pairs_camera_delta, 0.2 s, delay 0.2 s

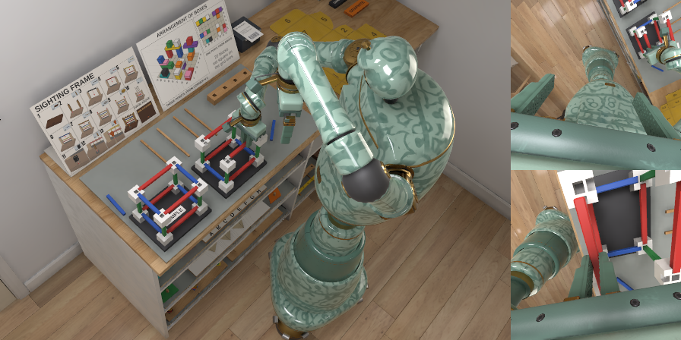R -30 -94 1737, -9 55 83, -73 -60 32, 11. L 66 -121 1217, -8 55 83, -5 -83 55, 110. Base. Camera 1612, 9 -55 -83

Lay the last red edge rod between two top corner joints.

R: position x=-1 y=+5 z=+7 rotation rx=-0.4 ry=-0.2 rz=+0.1 grip=-11 | L: position x=+0 y=+1 z=+0 | base forward=+0 left=+0 turn_left=+0.0
